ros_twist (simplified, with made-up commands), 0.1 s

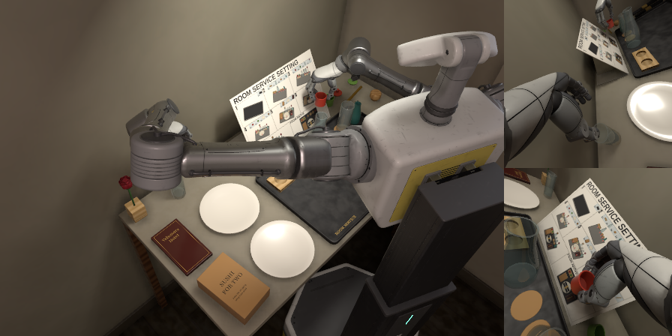R 623 -44 174, 0 -1 -100, 46 89 -1, 37, tips 14 21 134, 25 74 135, 6 74 136, -11 68 131. L 475 530 236, 0 0 -100, -71 70 0, 62, tips 12 -12 134, 25 -89 135, 7 -90 136, -11 -90 132. Base. Camera -460 616 1282, 59 -21 -78, -34 -94 0

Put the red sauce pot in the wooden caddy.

right_twist: {linear: {x: -0.115, y: 0.203, z: 0.064}, angular: {x: 0.02, y: -0.03, z: 0.28}}
right_gripper: {position: 0.022}
right_thumb: {thumb_x: -0.005, thumb_y: -0.015, thumb_z: 0.000}
right_index: {index_x: 0.012, index_y: 0.011, index_z: 0.002}
right_middle: {middle_x: 0.000, middle_y: 0.000, middle_z: 0.000}
right_ring: {ring_x: 0.000, ring_y: 0.000, ring_z: 0.000}
left_twist: {linear: {x: -0.036, y: 0.234, z: -0.007}, angular: {x: 0.00, y: 0.00, z: 0.00}}
left_gripper: {position: 0.062}
left_thumb: {thumb_x: 0.000, thumb_y: 0.000, thumb_z: 0.000}
left_index: {index_x: 0.000, index_y: 0.000, index_z: 0.000}
left_middle: {middle_x: 0.000, middle_y: 0.000, middle_z: 0.000}
left_ring: {ring_x: 0.000, ring_y: 0.000, ring_z: 0.000}
cmd_vel: {linear: {x: 0.000, y: 0.000}, angular: {z: 0.00}}
